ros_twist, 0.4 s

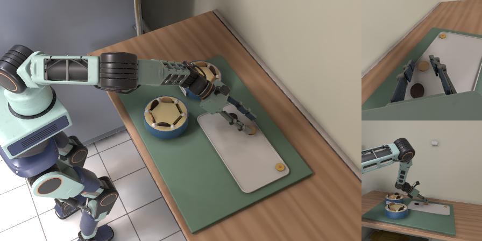R 589 -433 64, 45 -70 -56, -84 -54 1, 51. Camera -89 -897 1180, 36 45 -82, 79 -62 1

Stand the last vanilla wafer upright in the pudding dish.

twist: {linear: {x: 0.007, y: -0.007, z: -0.036}, angular: {x: 0.01, y: -0.01, z: 0.00}}
gripper: {position: 0.051}
